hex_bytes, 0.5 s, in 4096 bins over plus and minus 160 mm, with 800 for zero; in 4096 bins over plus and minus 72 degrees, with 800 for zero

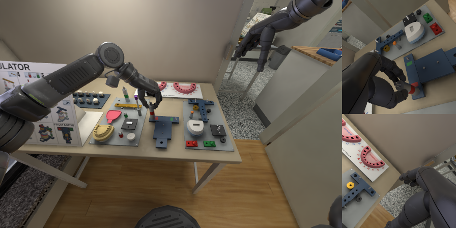R 265 143 397, 0 100 0, -20 0 98, 96, tips 15 -12 123, 21 106 124, 4 106 125, -13 107 122, -28 104 102. L -74 330 363, 0 100 0, -99 0 -15, 14, tips 16 -33 125, 24 -61 125, 6 -62 126, -10 -43 56, -22 -42 51. Base. Camera 1250, 3 72 69, 100 -4 0

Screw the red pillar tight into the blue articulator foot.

7FD80580380080080000080080080080080080080080080080080080080080080081A80D8017F97FD5B5C4181E89981D80F79E81080079F812800800800800800800800800800
